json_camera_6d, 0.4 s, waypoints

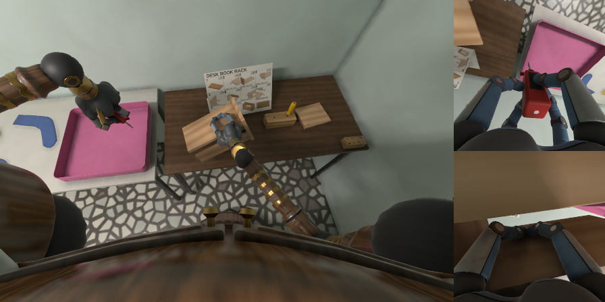R -39 -156 963, -40 -67 62, -83 -3 -56, 17, tips 0 -20 176, 15 -8 175, -4 17 176, -16 7 174. L -436 -145 749, -10 20 97, -35 91 -22, 31, tips 0 26 176, 14 -12 172, -21 -25 176, -34 13 179. Base. Camera 1077, 0 -42 -91
{"right": {"position": [-0.039, -0.156, 0.963], "rotation": [-0.396, 0.740, 0.544, -0.827, -0.030, -0.562], "gripper": 0.017, "thumb": [0.000, -0.020, 0.176], "index": [0.015, -0.008, 0.175], "middle": [-0.004, 0.017, 0.176], "ring": [-0.016, 0.007, 0.174]}, "left": {"position": [-0.436, -0.145, 0.749], "rotation": [0.931, 0.364, 0.025, -0.349, 0.910, -0.224], "gripper": 0.031, "thumb": [0.000, 0.026, 0.176], "index": [0.014, -0.012, 0.172], "middle": [-0.021, -0.025, 0.176], "ring": [-0.034, 0.013, 0.179]}, "base": [0.000, 0.000, 0.000]}

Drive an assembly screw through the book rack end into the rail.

{"right": {"position": [-0.025, -0.163, 0.964], "rotation": [-0.698, 0.668, 0.260, -0.596, -0.340, -0.727], "gripper": 0.001, "thumb": [-0.003, 0.009, 0.156], "index": [-0.020, 0.021, 0.145], "middle": [0.014, -0.025, 0.141], "ring": [0.017, -0.020, 0.146]}, "left": {"position": [-0.436, -0.144, 0.747], "rotation": [0.931, 0.363, 0.022, -0.350, 0.910, -0.222], "gripper": 0.016, "thumb": [0.002, -0.005, 0.156], "index": [-0.013, -0.003, 0.152], "middle": [-0.008, 0.018, 0.145], "ring": [0.021, 0.007, 0.139]}, "base": [-0.001, 0.000, 0.001]}
